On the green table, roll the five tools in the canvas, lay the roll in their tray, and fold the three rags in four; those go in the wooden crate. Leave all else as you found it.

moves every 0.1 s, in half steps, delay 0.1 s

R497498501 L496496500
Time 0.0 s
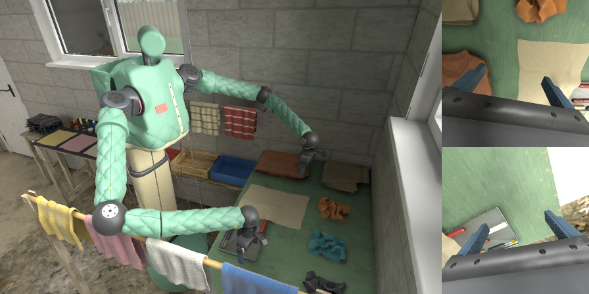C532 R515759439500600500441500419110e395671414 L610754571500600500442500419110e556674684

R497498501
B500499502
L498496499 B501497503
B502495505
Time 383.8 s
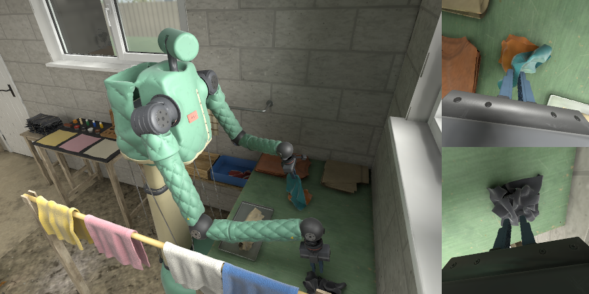C532 R586767421520597485590476464019e461750471 L591755562534594510462523410011e514742660

L497496503
hold
hold
hold
hold
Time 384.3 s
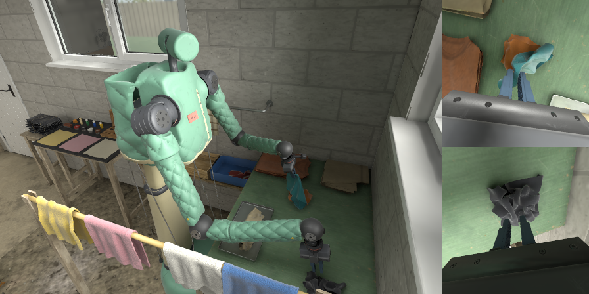C532 R586767421519597485590476464019e461750471 L591755563534593511462524411011e513742661

L496496498
L494496498
hold
L496496498
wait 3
B496500500
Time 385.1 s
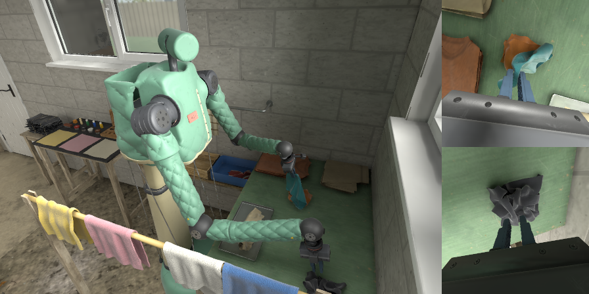C532 R586767421519597484590476464019e461750471 L591755563534593511462524411011e513742661

B489500500
B480500500
B471500499
B463500499
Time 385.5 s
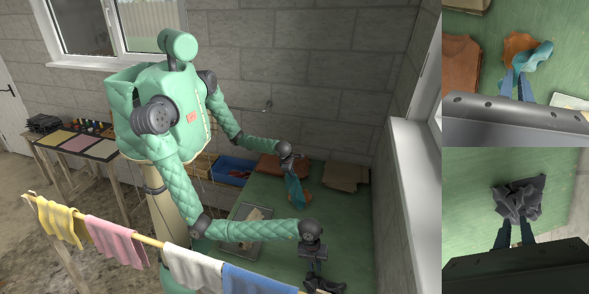C532 R581768423519597485590476464019e453751474 L586755565534594511462524411011e506742665

B456500499
B449500500
B442500499
B437500499
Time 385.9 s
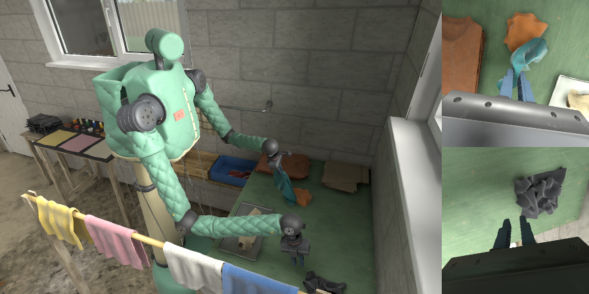C532 R563767431519597484590476464019e435751482 L568755572534593511462524411011e487742672

B433500499
B431500499
B426500499
B425500499
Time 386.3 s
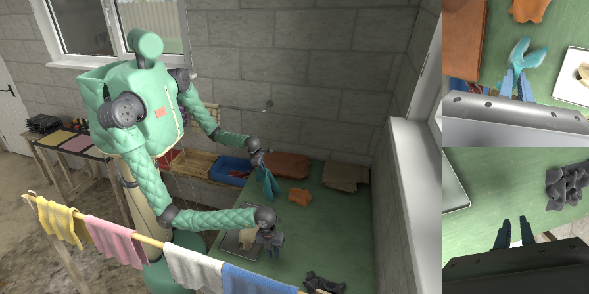C532 R540767440519597484590476463019e415751490 L546755581534593510462524411011e468742680

B426500499
B426500499
B428500499
B431500499
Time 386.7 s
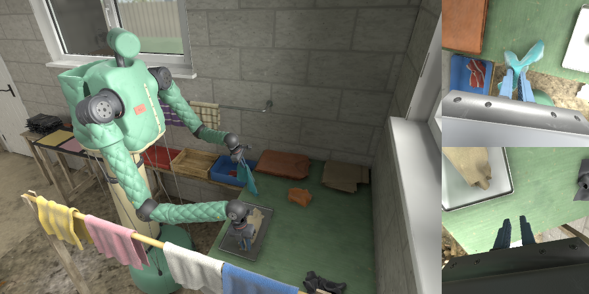C532 R511767451519597484590476463019e387750502 L517755593534593510461524411011e440742692

B433500499
B438500499
B445500499
B451500499
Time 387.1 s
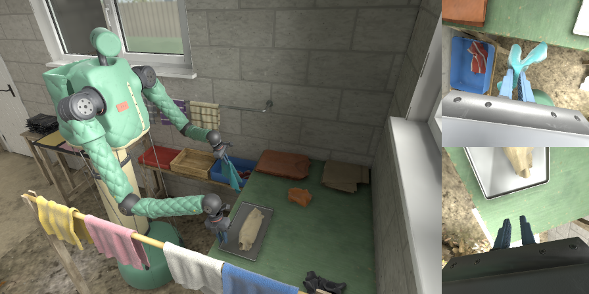C532 R482767463520597484590476463019e356750515 L489755605534593510461524411011e410742705

B458500499
B465500499
B474500500
B481500500
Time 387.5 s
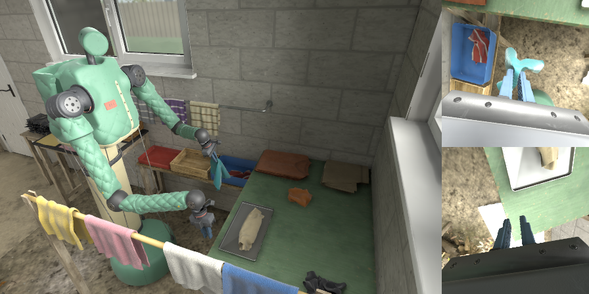C532 R467767469519597484590476463019e342750521 L474755611534593510461524411011e397742710

B490500500
hold
hold
hold
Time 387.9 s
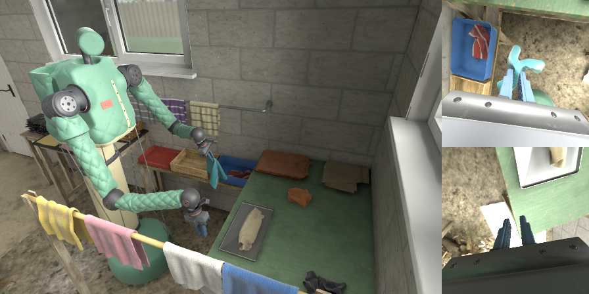C532 R464767471519597484590476463019e340750522 L471755612534593510461524411011e394742711

hold
hold
hold
hold
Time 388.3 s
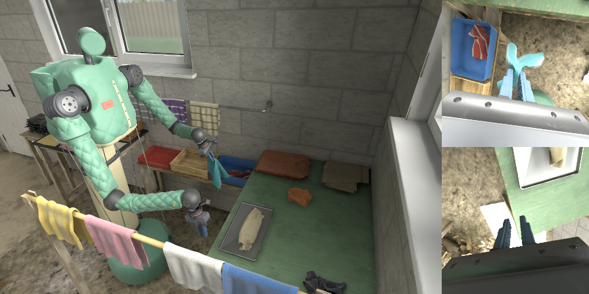C532 R464768471519597484590476463019e339750522 L471755612534593510461524411011e394742712

L499498497e484518471
Le462532451
Le453538443
Le453534443
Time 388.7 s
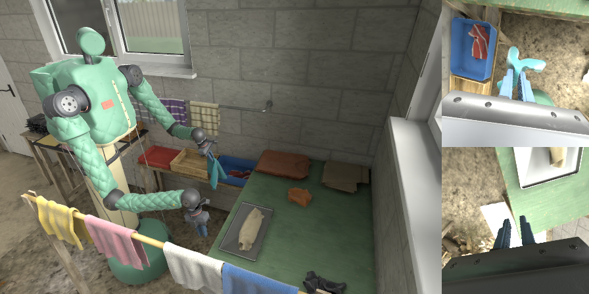C532 R464767471519597484590476463019e340750522 L471755612534594510461523411011e390746708

Le454532441
Le455530437
Le456528435
Le457526434
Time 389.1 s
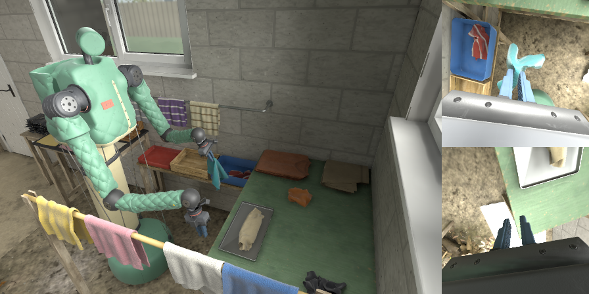C532 R464767471519597484590476463019e340750522 L471755612534594510461524411011e376754694

Le469518445
L497498501
hold
hold
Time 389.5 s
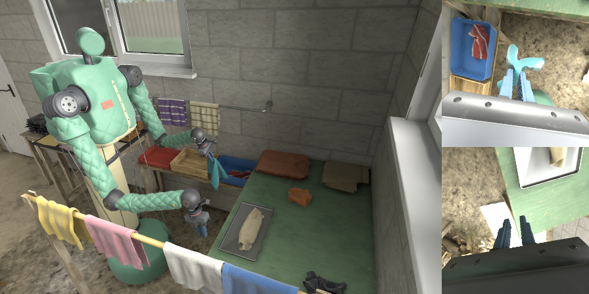C532 R464767470519597484590476463019e340750522 L471755612534594510461524411011e371756687

hold
hold
hold
hold
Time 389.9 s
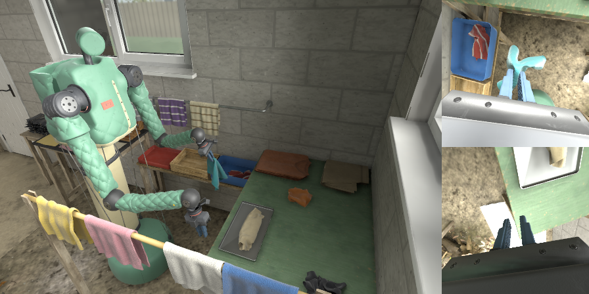C532 R464767471519597484590476463019e340750522 L471755612534593510461524411011e371756688

hold
hold
hold
hold
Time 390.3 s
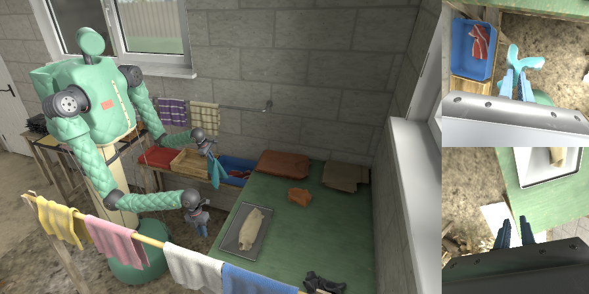C532 R464767470519597484590476463019e340750522 L471755612534593510461524411011e371756688

hold
hold
hold
hold
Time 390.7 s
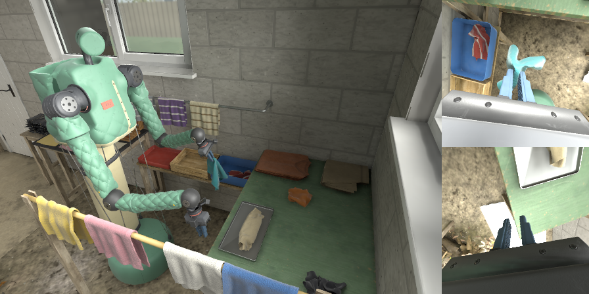C532 R464767471519597484590476463019e340750522 L471755612534593510461524411011e371756688

hold
hold
hold
hold
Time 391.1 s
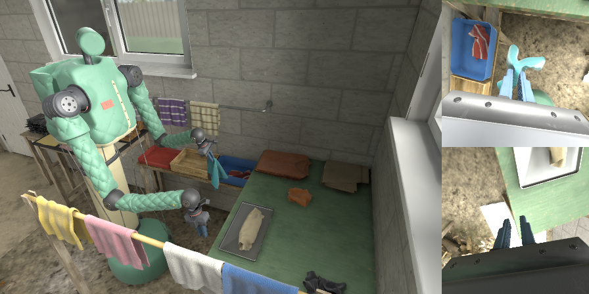C532 R464767471519597484590476463019e340750522 L471755612534593510461524411011e371756688

hold
hold
hold
hold
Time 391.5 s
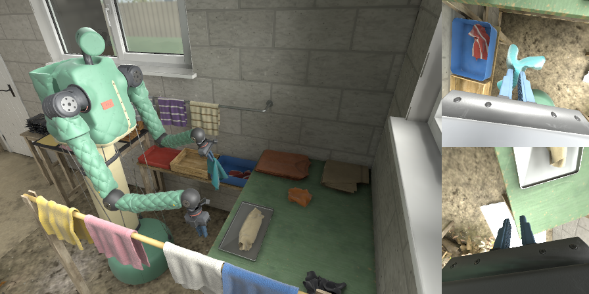C532 R464767471519597484590476463019e340750522 L471755612534593510461524411011e371756688

L508480475503514497500
L521462452506528496500
L528452440507534494500
L526456439507532494500
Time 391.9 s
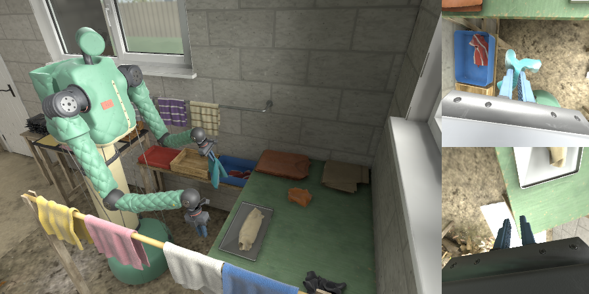C532 R464767471519597484590476463019e340750522 L475749604538592508448528419011e380754686

L525454437507534494500
L523454440506534496500
L525452441507534494500
L525452441507534494500
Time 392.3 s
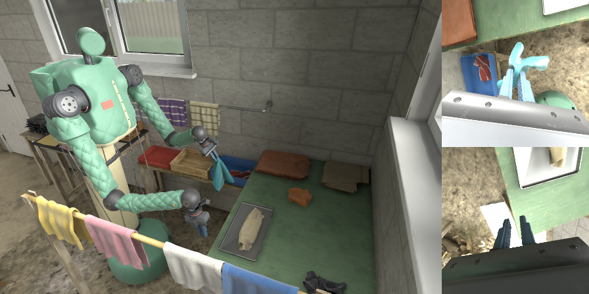C532 R464767470519597484590476463019e340750522 L480740591542590503432534435011e395750682

L526454439507534494500
L523456440507534494500
L524454439507534494500
L523454442504532495500
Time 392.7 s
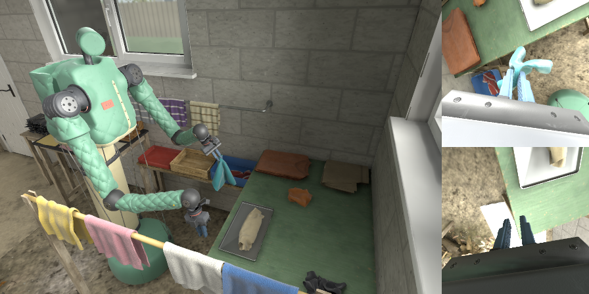C532 R464767470519597484590476463019e340751522 L485733580546589498421540453011e405746678

L514470462502520496500
L502488486501508498500
hold
hold
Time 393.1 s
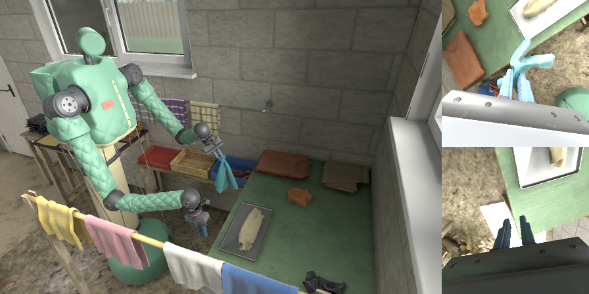C532 R464767470519597484590476463019e339751522 L488728574547588494417542464011e413743675

hold
hold
L499498502
hold
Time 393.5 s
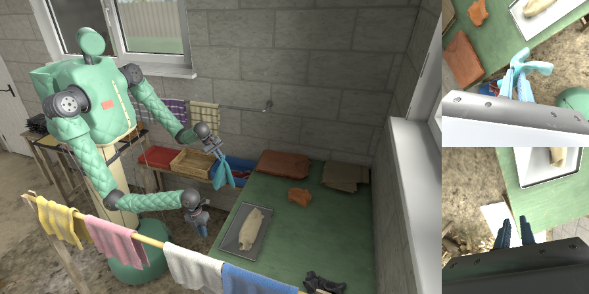C532 R464767470519597484590476463019e339751522 L488728574547588494417542464011e413743675

L498498504
hold
hold
hold
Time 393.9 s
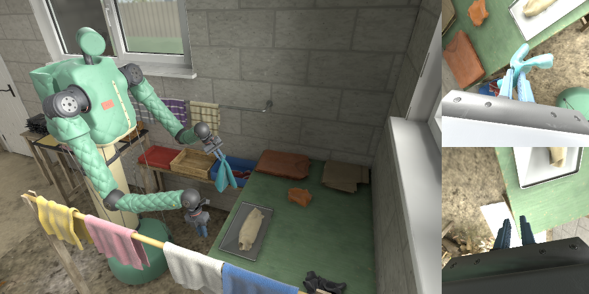C532 R464767470519597484590476463019e339751522 L488728574547588494417542464011e413743675

hold
B502500500
B504500500
R500498500 B507500500
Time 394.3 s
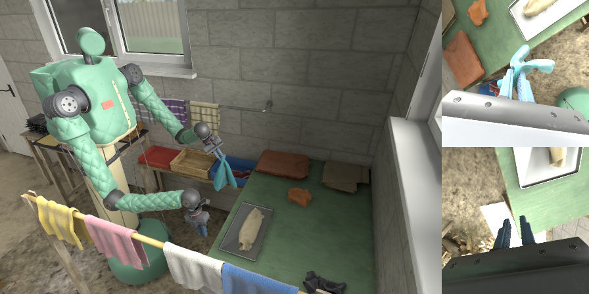C532 R464767470519597484590476463019e340751522 L488728574547588494417542464011e413743675

B510500500
B512500501
B514501501
L497496501 B517501501
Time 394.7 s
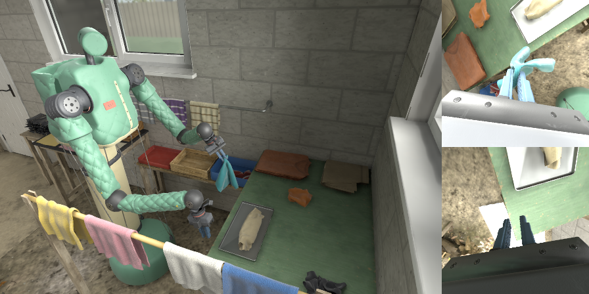C532 R468768469519597484590476463019e343750520 L492728573547588494417542464011e416743674

B520500500
B522500500
B524501501
B526501501
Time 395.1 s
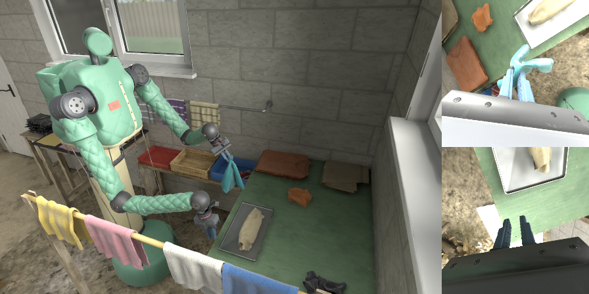C532 R476767466519597484590476463019e351750517 L500728570547588494417542464011e424743671

B527500501
B529500501
B531501501
B534501501
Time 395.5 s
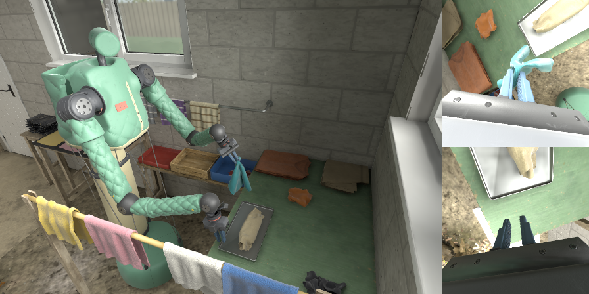C532 R487767462519597484590476463019e361750513 L511728566547588494417542463011e434743667

B534501501
B536501501
B536501501
B538501501
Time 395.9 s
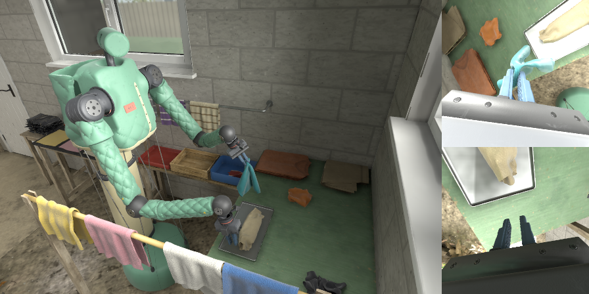C532 R503767456519597484590476463019e379750507 L526728560547588494417542463011e450743660

B538501501
B540501501
B540501501
B539501501
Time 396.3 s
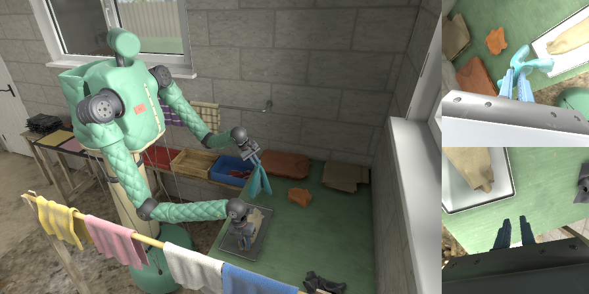C532 R519768451519597485590476464019e394750501 L542728555547588495417542463011e465743655

B540501501
B540501501
B539501501
B539500501
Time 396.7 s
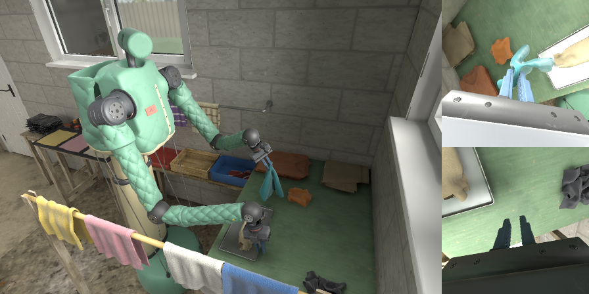C532 R534767445520597485590476464019e409751495 L557728549547588495417542463011e480743649

B538500501
B538501501
B537501501
B537501501
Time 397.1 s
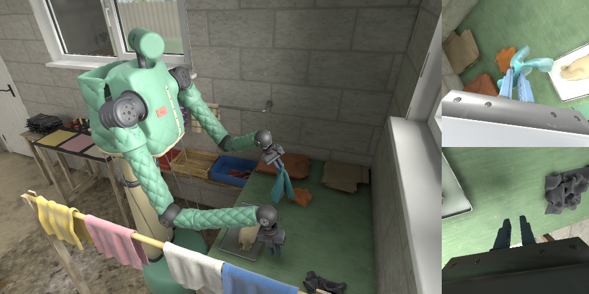C532 R549768440520597485590476464019e424751489 L572728544547588495417542462011e495743644

B536501501
B534501501
B532501501
B530501501
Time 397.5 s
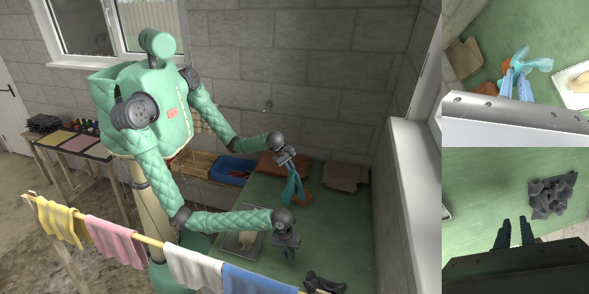C532 R563767435520597485590476464019e438751484 L585728539547588495418542462011e508743639

B528500501
B527500501
B525501501
B522501501
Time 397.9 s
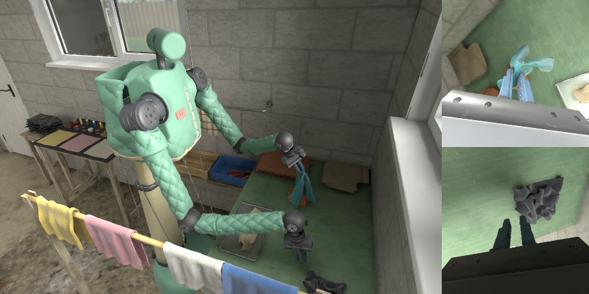C532 R574768431520597485590476465019e448751480 L596728536547588495418542462011e518743635

B521500500
B518500500
B516500500
B513501501
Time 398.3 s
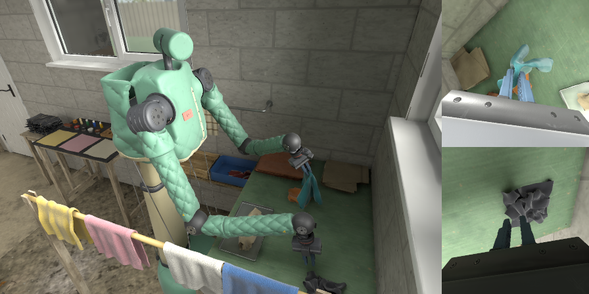C532 R581768429520597485590476465019e454751478 L602728533547588495418542462011e524743633

B510501501
B508500500
B506500500
hold
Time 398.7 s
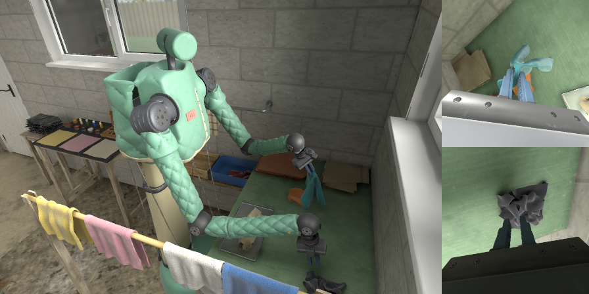C532 R585767428520597485590476465019e459751476 L606728532547588495418542462011e529743631

hold
hold
hold
hold
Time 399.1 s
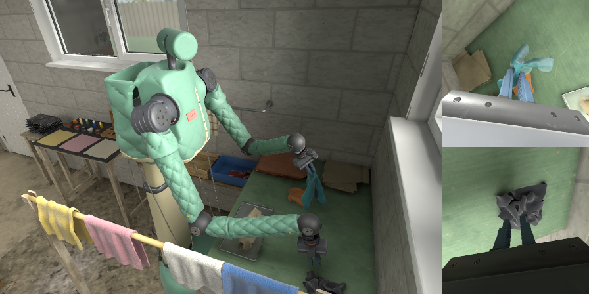C532 R585767428520597485591476465019e459751476 L606728532547588495418542462011e529743631

hold
hold
hold
hold
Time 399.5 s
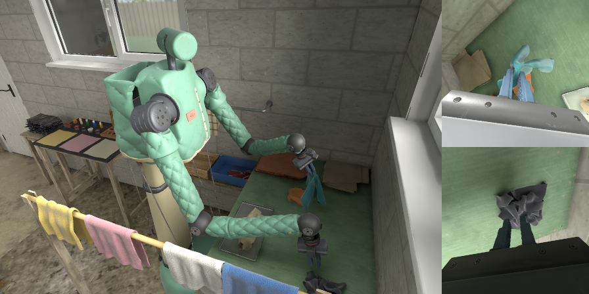C532 R585768428520597485591476465019e459750476 L607728532547588495418542462011e529743631

hold
hold
hold
hold
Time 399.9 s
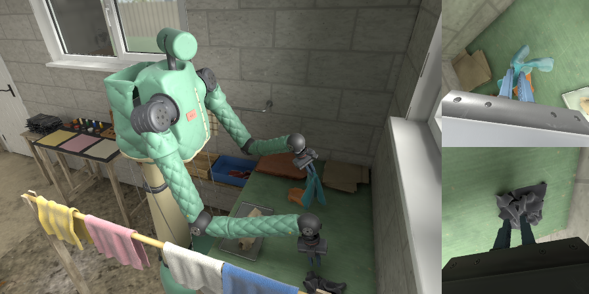C532 R585767428520597485591476465019e459751476 L606728532547588495418542462011e529743631

hold
hold
hold
hold
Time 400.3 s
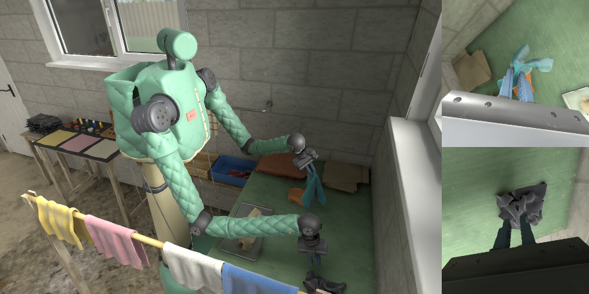C532 R585767428520597485591476465019e459751476 L606728532547588495418542462011e529743631

hold
hold
hold
hold
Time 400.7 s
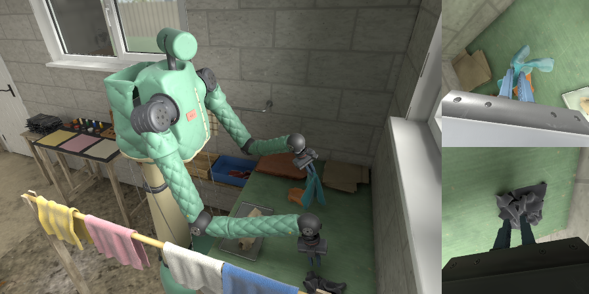C532 R585767428520597485591476465019e459751476 L606728532547588495418542462011e529743631

hold
hold
hold
hold
L519500460504512502500
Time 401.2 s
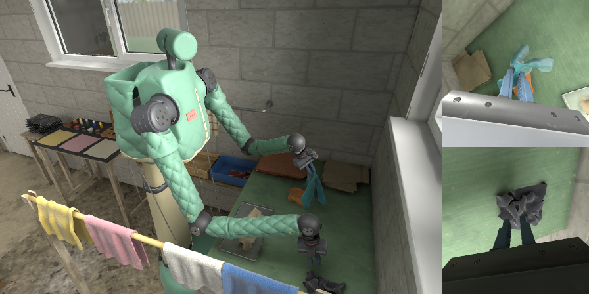C532 R585767428520597485591476465019e459751476 L606728532547588495418542462011e529743631

L539502419506526501500
L550504399508532501500
L546510404508532501500
L539512414507532503500
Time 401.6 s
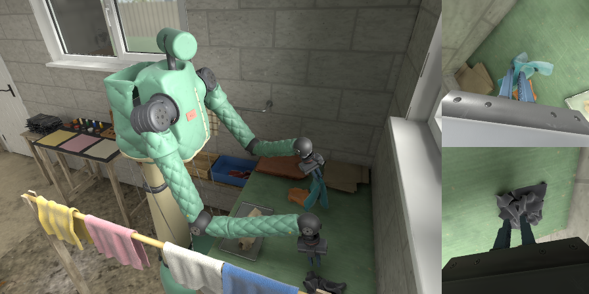C532 R585768428520597485591476465019e460750476 L615730517545589492412542478011e539737620

L533514423507532503500
L527518433506532501500
L521522437506532501500
L516524448507532503500
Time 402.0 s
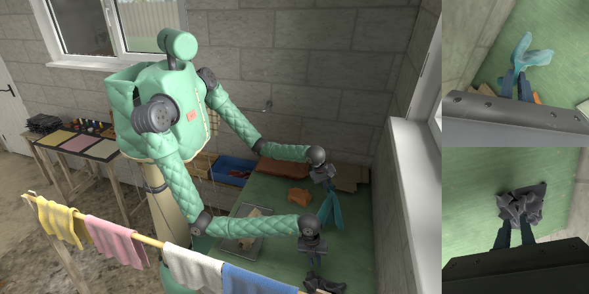C532 R585767428520597485591476465019e459751476 L621734501541590488409542501011e547731612

L512530453507532503500
L507544459508528501500
L502556464509524499500
L500564474509522499500
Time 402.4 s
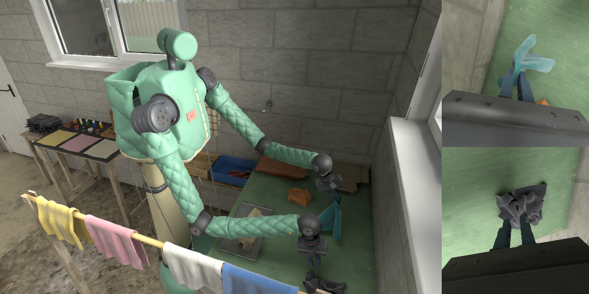C532 R585768428520597485591476465019e459751476 L624742491537592485411539523010e550728608

L497570481508522501500
L492566494506514501500
L486558503502506501497
L476552511
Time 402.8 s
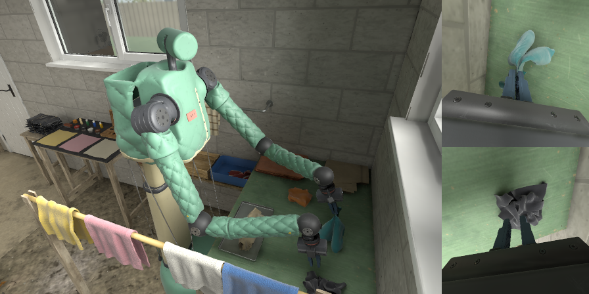C532 R585768428520597485591476465019e459751476 L624755487534593486414537536004e550728607

L468546514
L460544518
L457542519
L457540519
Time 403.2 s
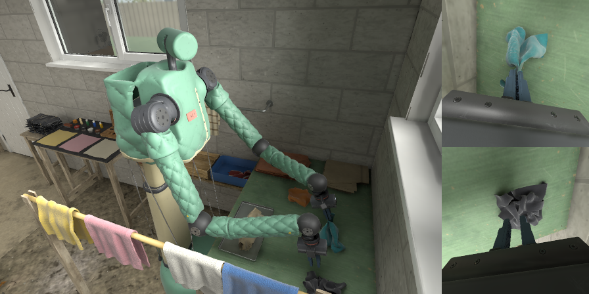C532 R585767428520597485591476465019e459751476 L617767490534593485414537536002e543734612

L457540519
L457540519
L455540520
L455538520
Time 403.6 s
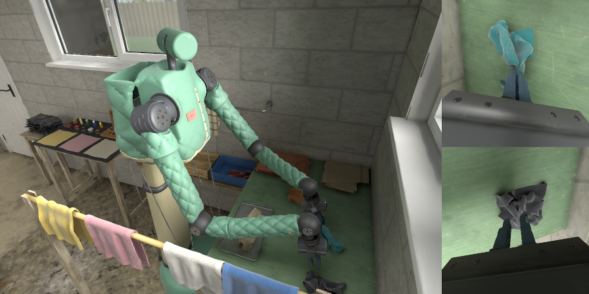C532 R585768428520597485591476465019e459751476 L609775493534593485414537536002e539737616

L455538520
L452538521
L452534521e468518514
L455528520
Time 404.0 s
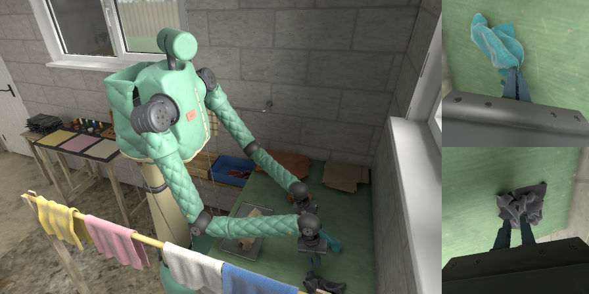C532 R585767428520597485591476465019e459751476 L600783497534593485414537536002e532741622

L455522518
L457518519
L458516517
L460514518
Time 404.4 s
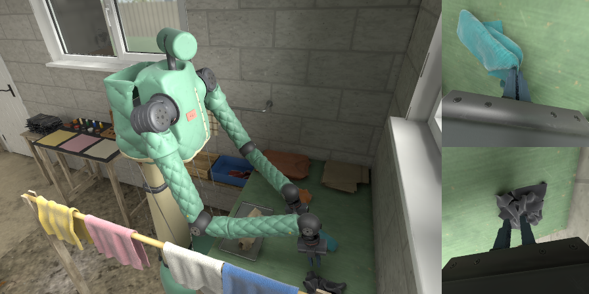C532 R585767428520597485591476465019e459750476 L590789502534593485414537536002e525745628

L462512518
L462508516
L463504515
L478500510
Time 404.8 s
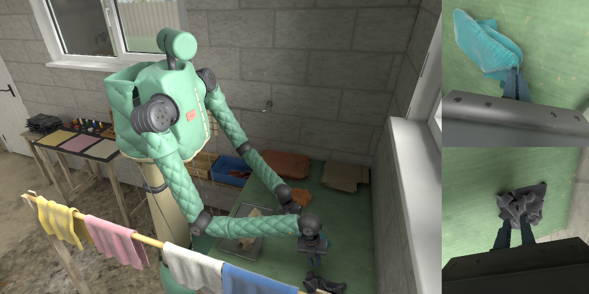C532 R585768428520597485591476465019e459750476 L583792505534593485414537536002e521747632

hold
hold
L498498499
hold
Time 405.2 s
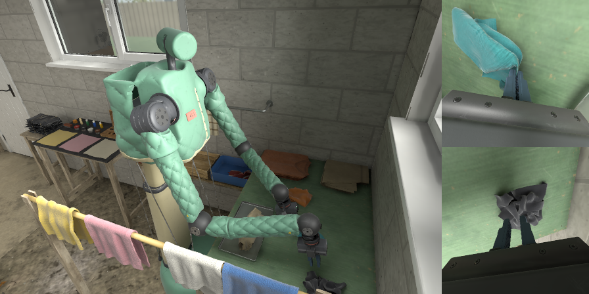C532 R585768428520597485591476465019e460750476 L580792506534593485414537536002e520747633

hold
L497496501500500500538
hold
hold
